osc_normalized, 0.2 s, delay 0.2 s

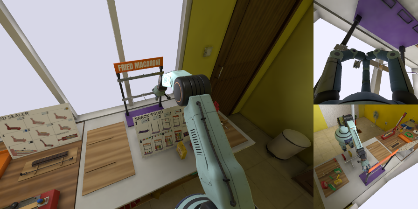R 766 -90 1005, 55 1 -84, -3 100 0, 1, tips 0 -10 132, 7 4 132, -5 4 132. Base. Camera 47 180 1578, 70 -26 -66, -35 -94 0

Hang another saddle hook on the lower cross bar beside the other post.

[0.017, 0.007, -0.014, 0.044, -0.059, -0.055, 1.00, 0.000, 0.000, 0.000, 0.000, 0.000, 0.000, 0.000, 0.000, 0.000, 0.000, 0.000, 0.000]
